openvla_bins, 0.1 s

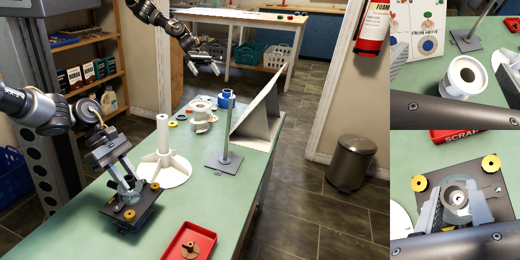R -174 137 701, 53 84 14, -48 43 -76, 29. L 53 -256 1172, 41 78 -48, -83 10 -54, 110. Base. Camera 1356, 2 -86 -51

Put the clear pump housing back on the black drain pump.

128 130 129 128 128 128 58 128 128 128 128 128 128 255 128 128 128
